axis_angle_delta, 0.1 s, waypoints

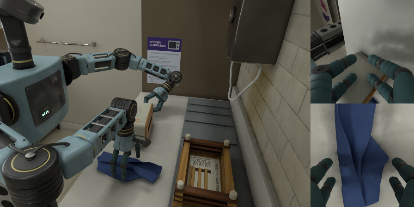R 412 -67 40, 0 0 -100, -23 -97 0, 97, tips 19 -57 131, 19 56 131, -19 56 131, -19 -56 131. L 425 327 57, -59 -50 -63, 73 0 -68, 18, tips 19 17 131, 19 -17 131, -19 -18 132, -19 17 131. Base. Camera 576 -615 563, -11 89 -45, 99 13 2

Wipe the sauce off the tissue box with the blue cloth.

right position: 0.0 0.0 -1.9; rotation: -0.05 0.44 -0.90 0.8; gripper: 9.7; thumb: 0.0 0.0 0.0; index: 0.0 0.0 0.0; middle: 0.0 0.0 0.0; ring: 0.0 0.0 0.0
left position: 0.0 -0.1 0.0; gripper: 1.8; thumb: 0.0 0.0 0.0; index: 0.0 0.0 0.0; middle: 0.0 0.0 0.0; ring: 0.0 0.0 0.0
base: 0.0 0.0 0.0
